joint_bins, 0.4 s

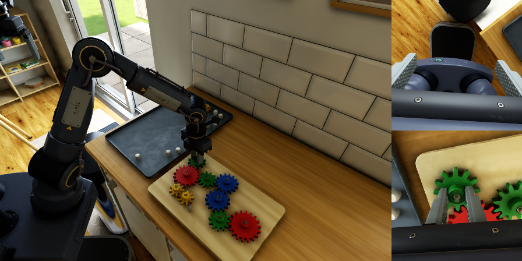R joints 21 24 -63 96 22 54 -38, 203 -606 956, 0 0 -100, -76 -66 0, 23. L joints -49 28 -3 59 -13 108 44, 378 -16 1286, 0 0 -100, 0 -100 0, 110. Torso joints 543. Base. Camera -381 -611 1627, 74 1 -67, -1 -100 -2

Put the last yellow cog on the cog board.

127 127 127 128 127 129 129 84 128 128 128 128 128 128 128 255 128 128 128 128
